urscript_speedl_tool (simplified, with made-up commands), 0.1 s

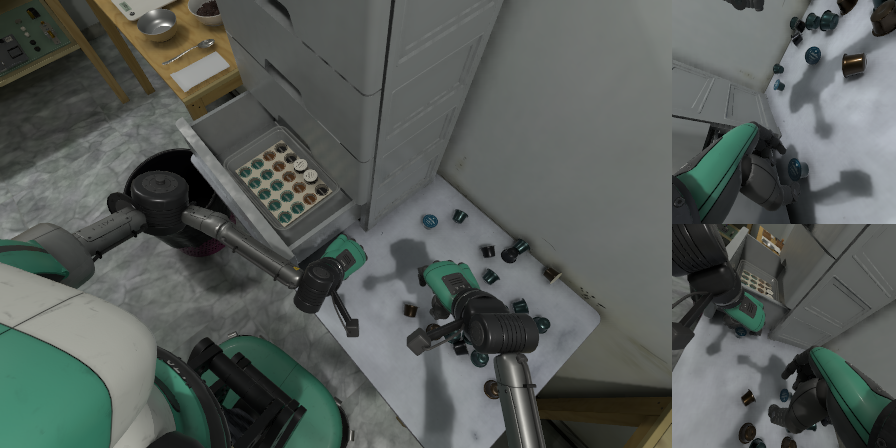R 154 681 176, -2 100 0, -25 0 97, 26, tips 15 19 124, 15 75 125, 7 43 74, -10 40 66, -22 39 60. L -8 794 283, -23 92 30, -79 1 -61, 29, tips 15 -16 124, 15 -77 125, 6 -44 74, -10 -40 66, -22 -39 60. Base. Camera 850, -2 90 43, 100 3 0

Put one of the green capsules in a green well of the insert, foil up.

right: speedl(in_tool([-0.036, 0.051, 0.028, -0.10, 0.14, 0.27]), a=5)
right: rq_move(178)
right: set_thumb([0.000, 0.000, 0.000])
right: set_index([0.000, 0.000, 0.000])
right: set_middle([0.000, 0.000, 0.000])
right: set_ring([0.000, 0.000, 0.000])
right: set_little([0.000, 0.000, 0.000])
left: speedl(in_tool([0.005, -0.007, 0.084, -0.02, 0.04, 0.01]), a=5)
left: rq_move(176)
left: set_thumb([0.000, 0.000, 0.000])
left: set_index([0.000, 0.000, 0.000])
left: set_middle([0.000, 0.000, 0.000])
left: set_ring([0.000, 0.000, 0.000])
left: set_little([0.000, 0.000, 0.000])
set_base([0.000, 0.000, 0.00])
